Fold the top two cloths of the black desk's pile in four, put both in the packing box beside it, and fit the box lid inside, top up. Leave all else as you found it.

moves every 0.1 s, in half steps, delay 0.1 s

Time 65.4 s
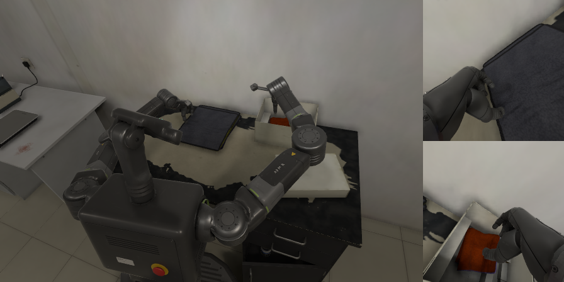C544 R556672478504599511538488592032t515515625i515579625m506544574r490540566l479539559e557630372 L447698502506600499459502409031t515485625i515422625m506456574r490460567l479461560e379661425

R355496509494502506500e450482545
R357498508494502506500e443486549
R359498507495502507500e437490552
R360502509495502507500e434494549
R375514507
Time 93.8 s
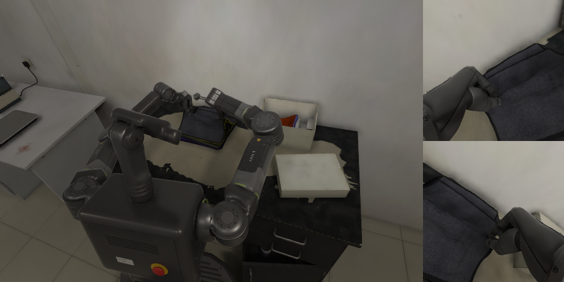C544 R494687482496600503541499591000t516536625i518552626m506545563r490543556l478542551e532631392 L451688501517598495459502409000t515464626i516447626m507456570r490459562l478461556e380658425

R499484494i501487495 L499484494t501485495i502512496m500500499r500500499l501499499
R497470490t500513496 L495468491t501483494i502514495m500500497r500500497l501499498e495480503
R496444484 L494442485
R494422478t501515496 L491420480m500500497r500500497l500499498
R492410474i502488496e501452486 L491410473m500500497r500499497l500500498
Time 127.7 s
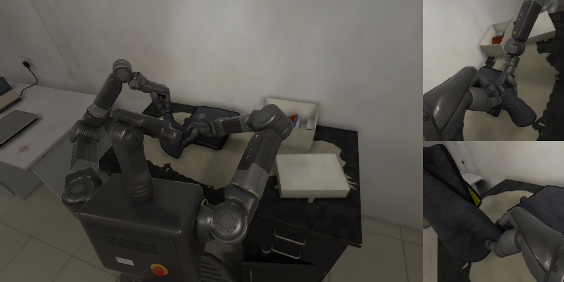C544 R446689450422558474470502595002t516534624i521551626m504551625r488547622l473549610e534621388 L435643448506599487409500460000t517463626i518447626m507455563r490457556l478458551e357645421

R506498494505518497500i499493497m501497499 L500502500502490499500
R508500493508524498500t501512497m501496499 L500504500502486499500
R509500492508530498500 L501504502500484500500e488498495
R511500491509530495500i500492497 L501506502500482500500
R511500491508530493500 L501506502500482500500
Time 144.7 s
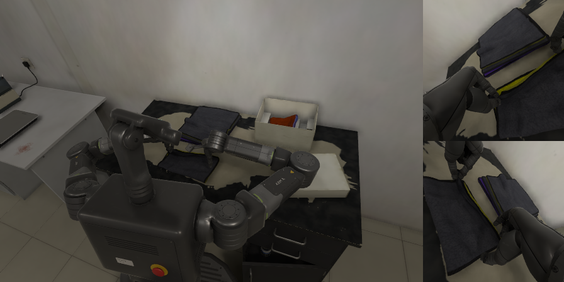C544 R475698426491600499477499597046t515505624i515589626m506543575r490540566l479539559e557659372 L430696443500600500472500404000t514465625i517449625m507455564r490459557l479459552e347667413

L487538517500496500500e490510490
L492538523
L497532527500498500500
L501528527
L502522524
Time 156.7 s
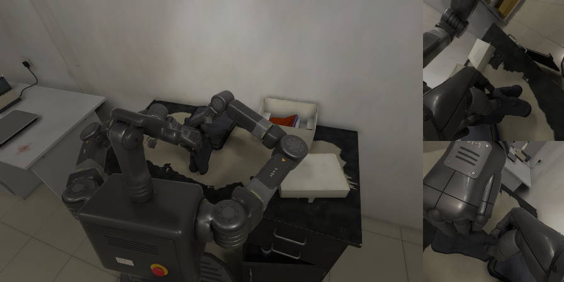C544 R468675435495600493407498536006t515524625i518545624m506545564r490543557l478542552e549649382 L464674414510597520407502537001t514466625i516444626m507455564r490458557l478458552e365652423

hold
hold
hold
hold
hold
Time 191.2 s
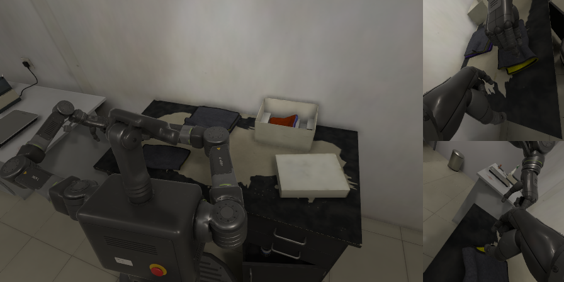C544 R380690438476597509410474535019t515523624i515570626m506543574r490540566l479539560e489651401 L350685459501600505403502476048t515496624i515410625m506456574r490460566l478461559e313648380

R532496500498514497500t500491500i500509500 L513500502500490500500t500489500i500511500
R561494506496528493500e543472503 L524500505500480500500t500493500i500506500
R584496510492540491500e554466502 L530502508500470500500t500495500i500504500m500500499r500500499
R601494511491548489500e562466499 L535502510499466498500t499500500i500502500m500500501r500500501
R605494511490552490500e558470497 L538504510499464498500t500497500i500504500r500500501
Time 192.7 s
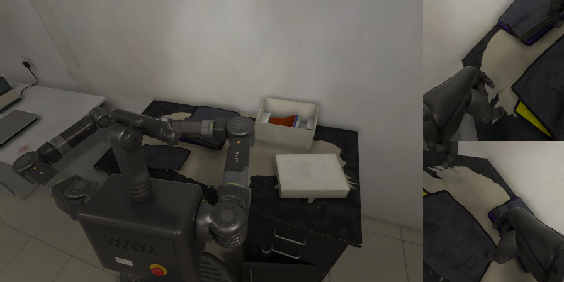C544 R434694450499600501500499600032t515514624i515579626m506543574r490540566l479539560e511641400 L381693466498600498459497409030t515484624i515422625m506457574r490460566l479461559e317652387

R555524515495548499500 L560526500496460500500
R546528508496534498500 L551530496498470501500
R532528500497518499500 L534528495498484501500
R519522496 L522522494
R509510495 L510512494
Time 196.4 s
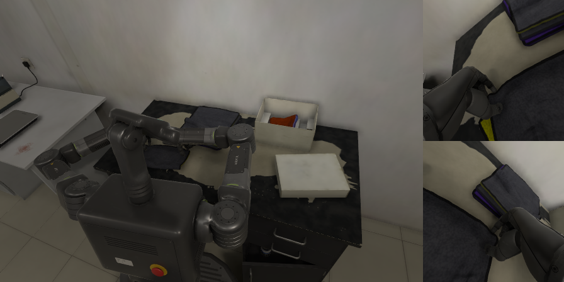C544 R445710451499600497531503595016t515525624i515567625m506543574r490540566l479539560e511649400 L393710464499600492484492402015t515475624i515434625m506457574r490460566l479461559e326660397

R499502489498500501500 L500500491t500495500i500505500
R499502489t500502501i500497501 L500500491498500501500t500495500i500505500
R499500489498500501500t500502501 L500500491498500501500t500495500i500505500
R499502489498500501500i500496500 L500500491t501495500i501506500
R499502489t500504500i501493499 L500500491498500501500t500495500i501506500
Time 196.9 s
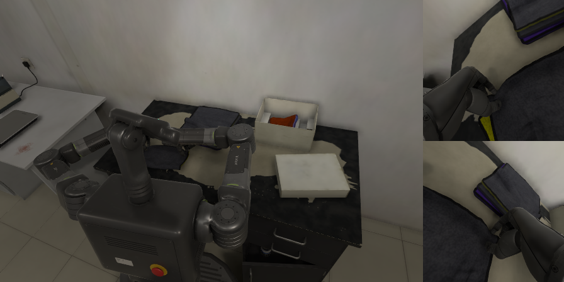C544 R444710449499600496531504595008t515530624i515563626m506543574r490540566l479539560e511649400 L393710463498599489484489402004t515469625i516441626m506457574r490460566l479461559e326660397

R500502491t500505500i501493500 L500500491t500495500i501507500
R499502489 L499500489t500494500i501508499
Rt500504500i501493499 Lt500494499i501506498
R500502491t500505500i501490498 L500500491t500496499i501508498
Rt500506500 Lt501492497i502513496m500500499r500500499
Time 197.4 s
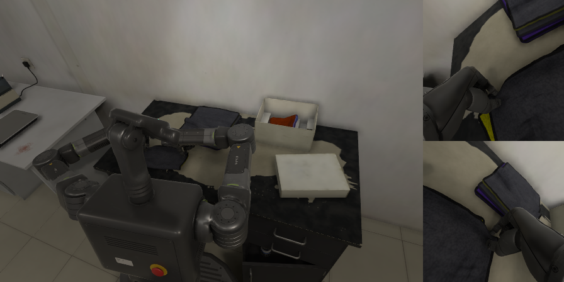C544 R444710448499600496531505595002t515534625i516559627m506543574r490540566l479539560e511649400 L393710461498599489484489402000t515465625i516443627m506457574r490460566l479461559e325659397

Rt500503499i501493498 Lt501488496i503518494m500500497r500500497l500500497
Rt501509497i502488496m500500499r500500499l500501499 L501500497t501487496i503519494
Rt502514496i503483495m500500497r500500497l500500498 Lm500500497r500500497
Rt502516495i503482494l501500497 L501498497m500500497r500500497l501499498
Rm500500497r500500497l501500497 Lm500500497l501499498
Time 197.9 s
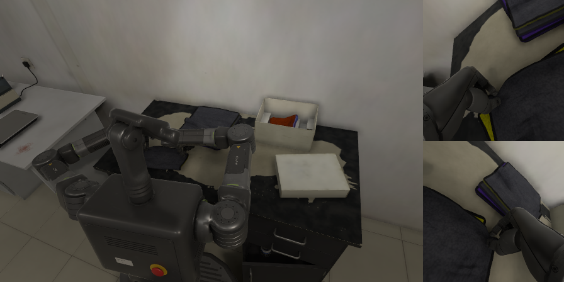C544 R443710447499600495531505595000t514536624i516554626m506543573r490540565l479539559e511649400 L393710461498599489484489402000t516463624i516446626m506456571r490460563l479460557e325659396

Rm500500497r500500497 Lm500500497r500500497l501499498
R501500497m500500497r500500497l501500497 Lm500500497r500500497l500500498
Rm500500497r500500497l500500498 Lm500500497l500500498
R501498497t502512496i502487495m500500497r500500497l500500498 Li503515495m500500497r500499497l500500498
R501494497t502511497i502488496m500500497r500501497l500501498 L501494497t500490497i502513496m500500497l500499498
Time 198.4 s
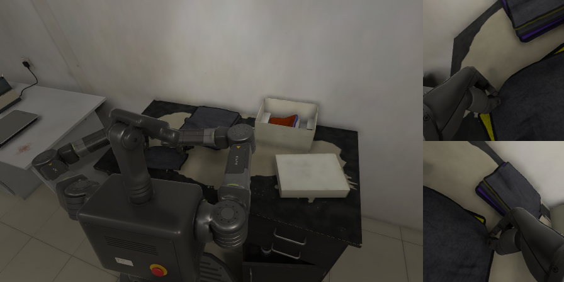C544 R443710447499600495531505595000t514537625i516553626m506543569r490540560l479539554e511649400 L393710461498599489484488402000t516463625i516446626m506456567r490460559l479459553e325659396

R501488497t502510497i502489496m500500497 L501486497t500491497i502512496m500499498
R500476496i502490497m500500497 L500476496i501511496r500499499
R501466493t501509497m500501498r499501499l500501499 L501464493t500492498r500498500
R499458489i501491497r499502500 L499458489i502510497
R497456486m500501500l500501500e498472501 L497454486t500493498m500500501l500500501
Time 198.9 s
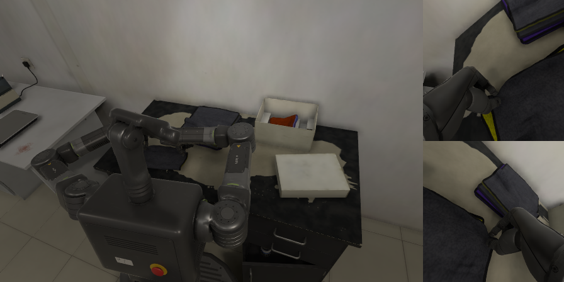C544 R443706447499600495531505595000t515536625i517553626m506544564r490541557l479540552e512647400 L392706460498599489484488402000t516463624i516446626m506455564r490459557l478459551e324658396

R494452481m500500501 L494454481
R492452477t501509498 L493450479r499500501
R493450476m500500501l500500501 L493452476m500500501e491478492
R494454478m500500501r500500501 L494452478l501501501
R496462481 L495462482
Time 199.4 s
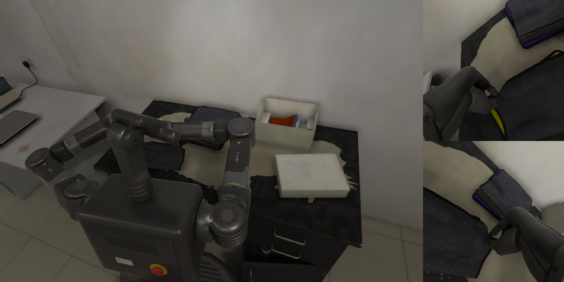C544 R442696443499600495531505595000t514536625i516553626m506544565r490542558l478541552e512641400 L391695456498599489484489402000t516464625i517447626m506455565r490458558l478458552e322654394

R497474486i501492497 L498474488m500500501
R499486494 L499486494
hold
L501496497
R501498497
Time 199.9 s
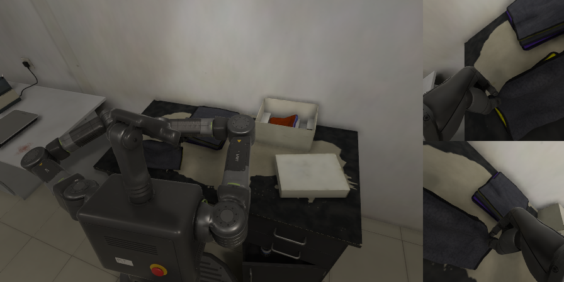C544 R441690440499600495531505595000t514537625i516554626m506544565r490542559l478541553e511638400 L390690454498599489484488402000t516464625i517447626m506455566r490458558l479459553e321652393

hold
Rm500500501
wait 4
R501490495 L502490499502504499500
R501480490503502501500 L503480498504508495500
R500464484508506502500 L503464498509516492500
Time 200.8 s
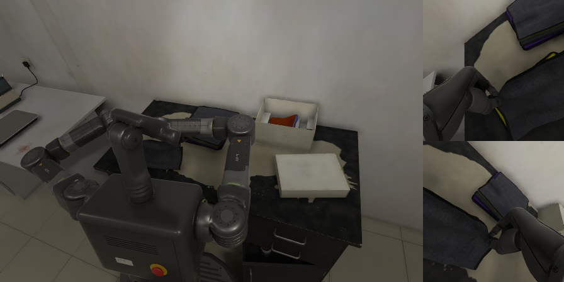C544 R441690440499600495531505595000t514537625i516554626m506544566r490542559l478541553e511638400 L390689454498599489483489402000t516464625i517447626m506455566r490458558l479459553e321652393

R499452478511508503500 L507450496513524490500
R501440477509506504500e501466495 L510438497515526489500
R507432480508504502500 L514430497513522490500
R515426487505504501500e512450489 L519426496508514493500
R520420491e515434482 L523420496
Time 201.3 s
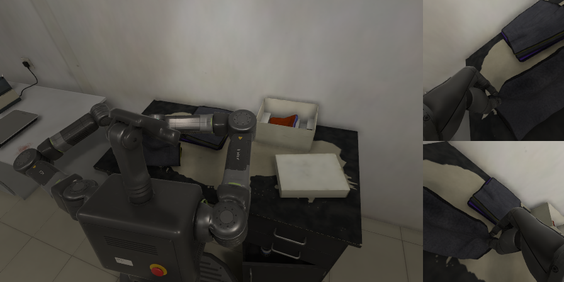C544 R441678436496600502535499594000t514537625i516554626m506544566r490542559l478541553e512631399 L392678454504600498467500406000t516464625i517447626m506455566r490458558l479459553e318649389

R525418495e516434479 L526418497t499493498
R525414495e517438477 L528414496
R528416496e517438474 L527416494
R528416496e519438469 L529416495
R536424498e525454472 L537424497
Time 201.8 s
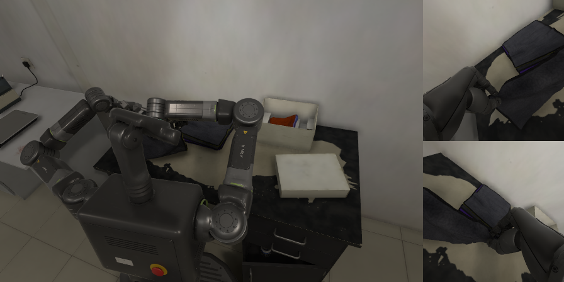C544 R446659435496600503536499593000t514537625i516554626m506544566r490542559l478541553e516617394 L397659454506600499464501407000t516464625i517447626m506455566r490458558l479459553e324645397

R547432501e534470474 L547432501
R559442506 L559442506
R567444508 L567444508
R569456509 L571454508
R570462510 L570462510e561470539
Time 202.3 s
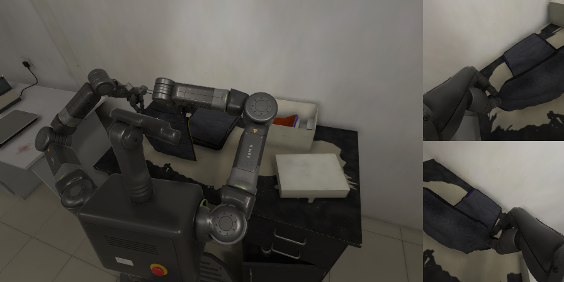C544 R457644436496600503536499593000t514537625i516554626m506544566r490542559l478541553e525609387 L409643455506600499464501407000t516464625i517447626m506455566r490458558l479459553e336638409

R569474516 L567474517e558476534
R567486521 L566486522502500499500e555478528
R562498524 L564496523e552490526
R557502523 L559500522
R545502518 L544502516
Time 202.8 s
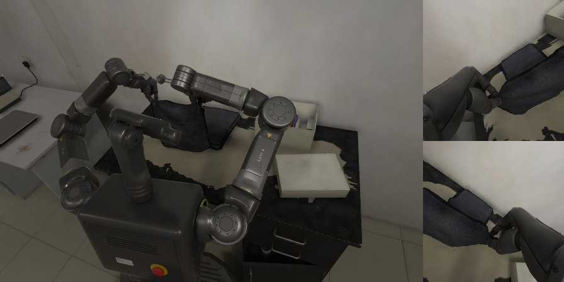C544 R473638441496600503536499593000t514537625i516554626m506544566r490542559l478541553e536610382 L425638460506600499464501407000t516464625i517447626m506455566r490458558l479459553e350632417

R529500511 L529502511
R514498504 L514500504
L504498500
hold
hold
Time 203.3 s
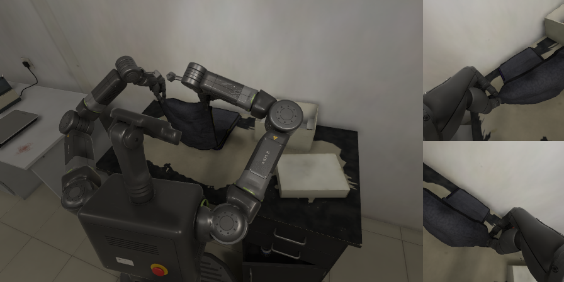C544 R480639444496600503536499593000t514537625i516554626m506544566r490542559l478541553e539612381 L432639463506600499464502407000t516464625i517447626m506455566r490458558l479459553e356632419

hold
hold
hold
hold
hold
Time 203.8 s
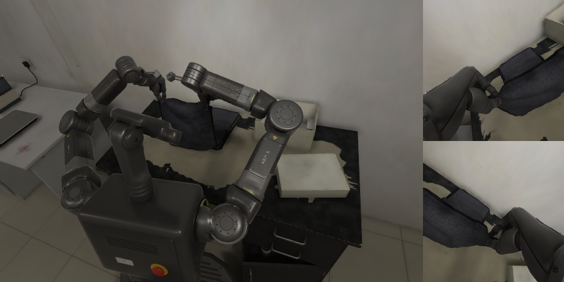C544 R480639444496600503536499593000t514537625i516554626m506544566r490542559l478541553e539612381 L432639463506600500464502407000t516464625i517447626m506455566r490458558l479459553e356632419

hold
hold
hold
hold
hold
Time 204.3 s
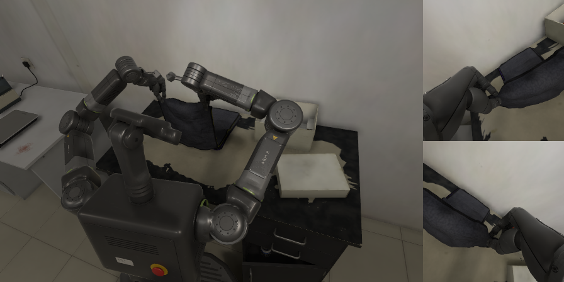C544 R480639444496600503536499593000t514537625i516554626m506544566r490542559l478541553e539612381 L432639463506600500464502407000t516464625i517447626m506455566r490458558l479459553e356632419

hold
hold
hold
hold
hold
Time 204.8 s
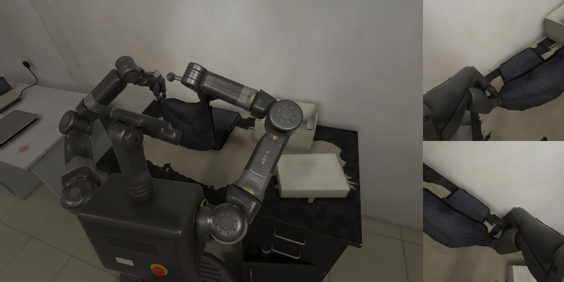C544 R480639444496600503536499593000t514537625i516554626m506544566r490542559l478541553e539612381 L432639463506600500464502407000t516464625i517447626m506455566r490458558l479459553e356632419

hold
hold
hold
hold
hold
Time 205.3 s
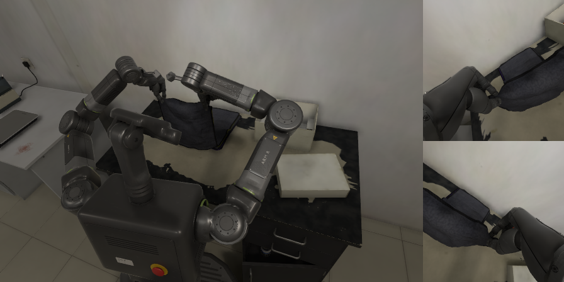C544 R480639444496600503536499593000t514537625i516554626m506544566r490542559l478541553e539612381 L432639463506600500464502407000t516464625i517447626m506455566r490458558l479459553e356632419

hold
hold
hold
hold
hold
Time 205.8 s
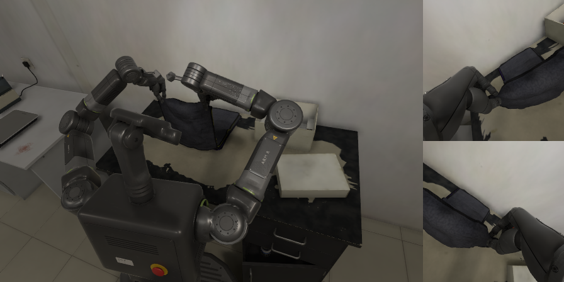C544 R480639444496600503536499593000t514537625i516554626m506544566r490542559l478541553e539612381 L432639463506600500464502407000t516464625i517447626m506455566r490458558l479459553e356632419

hold
hold
hold
hold
hold
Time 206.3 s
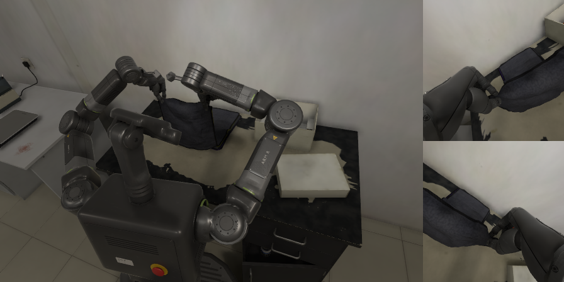C544 R480639444496600503536499593000t514537625i516554626m506544566r490542559l478541553e539612381 L432639463506600500464502407000t516464625i517447626m506455566r490458558l479459553e356632419

hold
hold
hold
hold
hold
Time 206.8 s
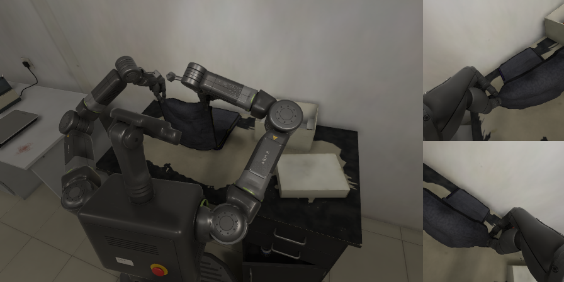C544 R480639444496600503536499593000t514537625i516554626m506544566r490542559l478541553e539612381 L432639463506600500464502407000t516464625i517447626m506455566r490458558l479459553e356632419

hold
hold
hold
hold
hold
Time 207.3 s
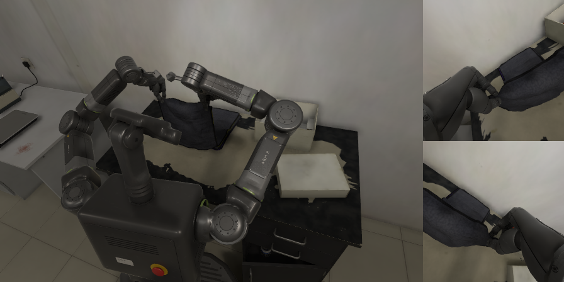C544 R480639444496600503536499593000t514537625i516554626m506544566r490542559l478541553e539612381 L432639463506600500464502407000t516464625i517447626m506455566r490458558l479459553e356632419

hold
hold
hold
hold
hold
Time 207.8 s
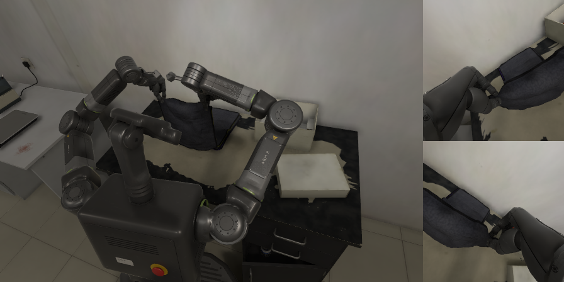C544 R480639444496600503536499593000t514537625i516554626m506544566r490542559l478541553e539612381 L432639463506600500464502407000t516464625i517447626m506455566r490458558l479459553e356632419

hold
hold
hold
hold
hold
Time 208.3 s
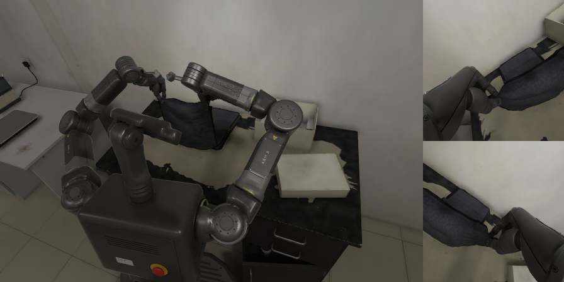C544 R480639444496600503536499593000t514537625i516554626m506544566r490542559l478541553e539612381 L432639463506600500464502407000t516464625i517447626m506455566r490458558l479459553e356632419

hold
hold
hold
hold
hold
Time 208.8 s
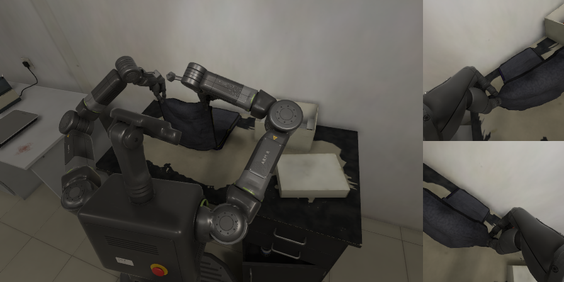C544 R480639444496600503536499593000t514537625i516554626m506544566r490542559l478541553e539612381 L432639463506600500464502407000t516464625i517447626m506455566r490458558l479459553e356632419

R501504497 L501502497
R500510496 L500510496
R499522494 L499522494
R497530490 L496530489
R493532479 L493530479
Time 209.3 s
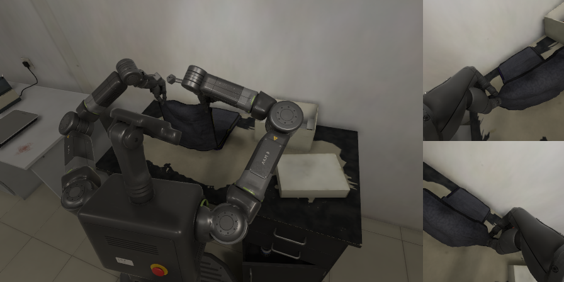C544 R480642444496600503536499593000t514537625i516554626m506544566r490542559l478541553e540613381 L432642462506600500464502407000t516464625i517447626m506455566r490458558l479459553e355633419

R488526467 L488526467
R483520454e508498493 L484520456
R482518448 L480520449
R481524446 L479524447
R481532446 L481532446
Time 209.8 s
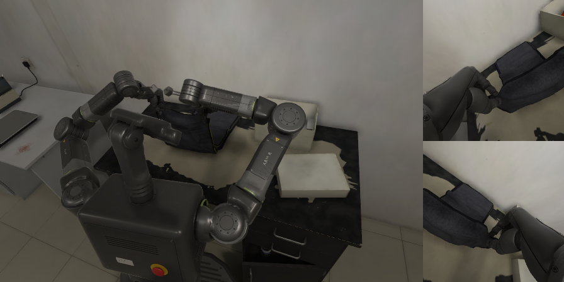C544 R476648435496600503536498593000t514537625i516554626m506544566r490542559l478541553e542614380 L428648453506600500464502407000t516464625i517447626m506455566r490458558l479459553e349637417

R480544449 L482542448
R480548449 L482548448e462518478
R482554448 L480552449
R482552448 L480552449
R480552449 L482552448
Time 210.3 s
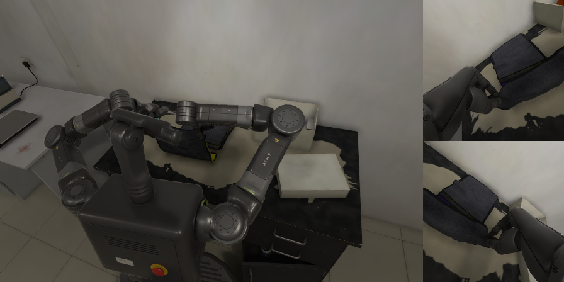C544 R472660423496600503537498593000t514537625i516554626m506544566r490542559l478541553e542617382 L423660441506600500464502407000t516464625i517447626m506455566r490458558l479459553e340642412

R480552449 L482552448
R480554449e484512516 L480552449
R482552448e479498512 L481552451
R481550451e478486510 L482550453
R483546454e475490512 L485546453
